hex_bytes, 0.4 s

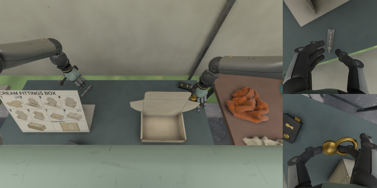R 346 739 388, 1 100 -2, 38 -2 -92, 37, tips 0 -28 128, 23 84 143, 0 27 130, -23 88 141. L -419 701 476, 2 100 -2, -88 3 47, 28, tips 0 24 145, 23 -22 147, 0 -22 147, -23 -22 146. Base. Head 0 60. Camera 1612, 0 87 50, 100 0 0

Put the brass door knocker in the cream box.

7EAAB16787DE7E3B3AD428008008008007C18208008008008008008007FE805804800800800C69800800800800800800800800800800800800800800800800800
